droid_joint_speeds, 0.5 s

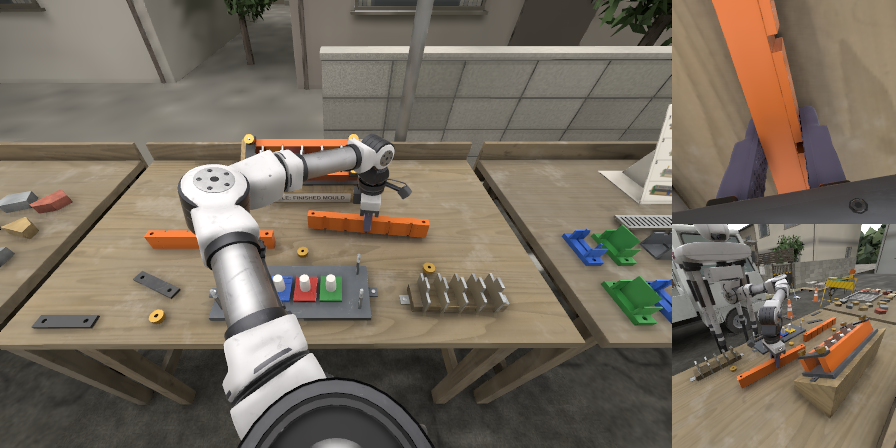R joints -35 100 100 91 79 81 43, 788 -89 39, -1 1 -100, -99 12 1, 24. Torso joints 597. Base. Head 0 45. Camera 253 0 571, 71 0 -71, 0 -100 0

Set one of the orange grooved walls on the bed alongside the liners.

[-0.49, 0.18, -0.20, 0.45, -0.14, 0.07, -0.06, 0.87, 0.000, 0.000, 0.000, 0.000, 0.00, 0.00]
